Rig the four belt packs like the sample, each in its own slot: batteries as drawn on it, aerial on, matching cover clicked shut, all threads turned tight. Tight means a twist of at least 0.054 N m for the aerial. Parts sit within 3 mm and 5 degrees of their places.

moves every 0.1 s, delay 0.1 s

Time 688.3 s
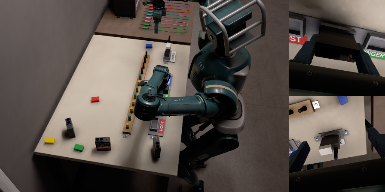C549 R524738601500600500518500598110e596700618 L523771477500600501518499598065e506693407

hold
hold
L500501500500500500510
hold
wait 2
L500494500
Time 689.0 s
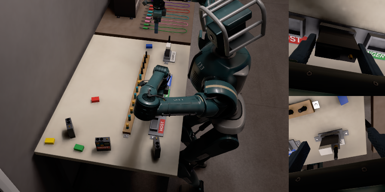C549 R524738601500600500518500598110e596700618 L523771477500600501518500598075e506693407

L500484500
L500469494500499500509
L500456483500498500500
L498455467500496500500e526483457
L497467450500494500500e535495442
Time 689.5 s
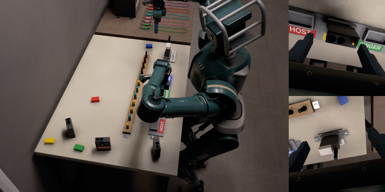C549 R524738601500600500518500598110e596700618 L523755470499600501515499599084e512687396

L497484439500493500500e542511434
L496496434500492500500e548526433
L496505433499491499500e553535438
L496510432499491499500e560540446
L496514433499492500500
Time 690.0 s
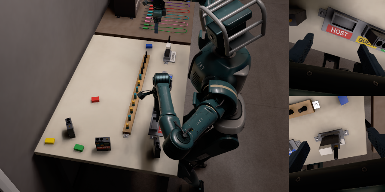C549 R524738601500600500518500598110e596700618 L521752437500600502500498600084e538700364

L496516435499493500500
L497516444498493500500
L498513459498495499500
L499508475498497500500
L499504489499499500500
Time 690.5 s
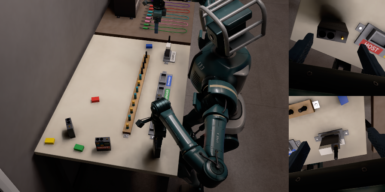C549 R524738601500600500518500598110e596700618 L520758413500600501491499600084e563716353

hold
hold
hold
L500507500
L500515500
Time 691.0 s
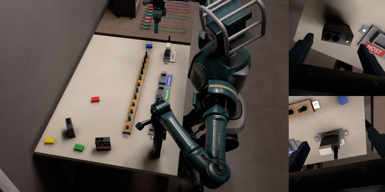C549 R524738601500600500518500598110e596700618 L519760412500600500490500600084e564716353

L500525501
L500530501
L500526501
L500517500500500500460
L500509500500500500460
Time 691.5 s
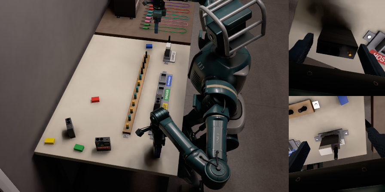C549 R524738601500600500518500598110e596700618 L519771413500600500490500600083e565717353

L500504500500500500460
L500501500500500500460
L500500500500500500490
L500500500500500500490
L500500500500500500490
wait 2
L500491500
L500480502
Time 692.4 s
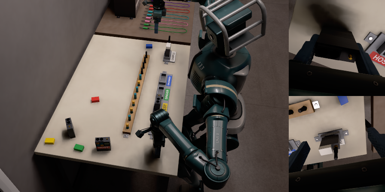C549 R524738601500600500518500598110e596700618 L519773413500600500490500600065e565717353

L501465510
L503455522500501501500
L505457537500503501500
L506467549501504501500e450463519
L507477557501504501500
